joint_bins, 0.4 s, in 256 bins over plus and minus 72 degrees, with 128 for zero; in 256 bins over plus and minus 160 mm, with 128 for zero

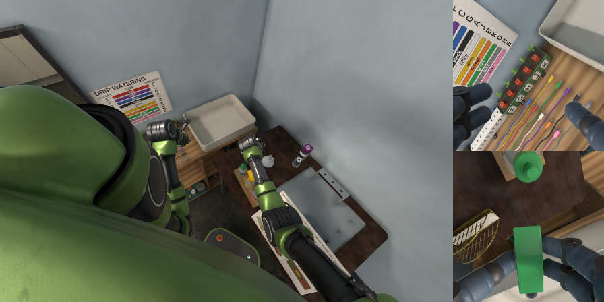R joints -42 28 60 -35 -71 -71, 584 181 245, 22 37 -90, -64 75 15, 17, tips 0 -17 144, 12 17 146, -12 17 147. L joints 41 -10 138 18 -106 45, 398 484 437, 46 63 -62, 15 -75 -65, 66, tips 0 42 145, 12 -41 147, -12 -41 146. Torso joints 828. Base. Camera 92 36 1069, 45 26 -86, 50 -87 0

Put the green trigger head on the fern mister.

123 129 120 122 132 114 4 128 127 129 128 127 127 128 127 127 128 128 128 128 128 128 134 128 128 128 128 128 128 128 128 128 128 128 128 128
